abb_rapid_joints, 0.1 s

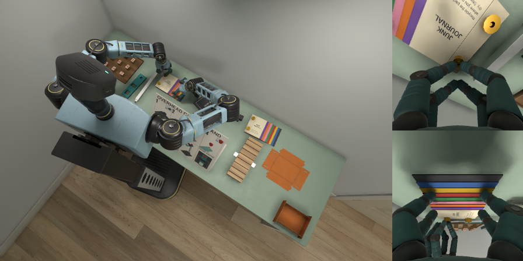R joints 73 42 -114 95 -84 25 54, 454 -74 790, 13 56 -82, -98 21 0, 69, tips 18 -42 131, 19 43 131, -19 44 131, -19 -44 131. L joints 76 11 -107 63 -99 66 170, 534 54 800, 7 3 -100, -39 92 0, 4, tips 18 11 129, 19 -9 129, -19 -4 129, -19 5 130. Torso joints 728. Base. Camera -109 -419 2009, 27 12 -95, 35 -94 -2
T_ROB_R: MoveAbsJ [73.2,42.5,-113.5,94.7,-84.3,24.9,53.8], vmax, fine, tool0;
T_ROB_R: g_MoveTo 69.4;
T_ROB_R: Set_thumb [18.2,-42.4,131.4];
T_ROB_R: Set_index [18.6,43.2,130.5];
T_ROB_R: Set_middle [-18.6,44.5,131.5];
T_ROB_R: Set_ring [-18.6,-44.5,131.2];
T_ROB_L: MoveAbsJ [76.0,10.6,-106.8,62.7,-98.8,65.5,169.7], vmax, fine, tool0;
T_ROB_L: g_MoveTo 3.8;
T_ROB_L: Set_thumb [18.3,11.0,128.7];
T_ROB_L: Set_index [18.6,-9.0,128.9];
T_ROB_L: Set_middle [-18.6,-4.5,129.5];
T_ROB_L: Set_ring [-18.6,4.7,129.9];
Set_torso [728.3];
Set_base [0.0,0.0,0.0];

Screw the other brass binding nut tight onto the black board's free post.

T_ROB_R: MoveAbsJ [72.2,42.1,-113.1,93.5,-83.0,25.0,52.1], vmax, fine, tool0;
T_ROB_R: g_MoveTo 73.1;
T_ROB_R: Set_thumb [19.0,-44.7,131.6];
T_ROB_R: Set_index [18.6,45.0,130.9];
T_ROB_R: Set_middle [-18.6,44.9,131.5];
T_ROB_R: Set_ring [-18.6,-44.8,131.2];
T_ROB_L: MoveAbsJ [75.5,10.1,-106.8,61.6,-97.6,63.3,139.8], vmax, fine, tool0;
T_ROB_L: g_MoveTo 0.0;
T_ROB_L: Set_thumb [18.4,-14.0,113.7];
T_ROB_L: Set_index [18.6,27.9,99.9];
T_ROB_L: Set_middle [-18.6,33.5,96.5];
T_ROB_L: Set_ring [-18.6,-33.2,95.9];
Set_base [0.0,0.1,0.0];
